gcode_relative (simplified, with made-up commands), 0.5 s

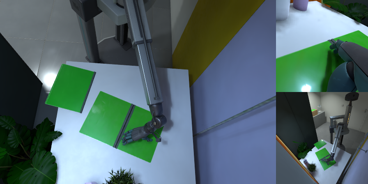R 696 -482 747, 25 -20 -95, -58 -82 2, 93, tips 15 -37 105, 21 131 99, 4 132 103, -12 133 99, -32 124 77. Camera 736 -682 2030, -20 31 -93, 68 72 9

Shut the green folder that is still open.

G91 G1 X-8.6 Y45.3 Z-4.3 A-0.1 B0.0 C6.1 S93.1
M100 (thumb) -1.6 0.0 -0.6
M100 (ring) -1.6 -1.0 0.5
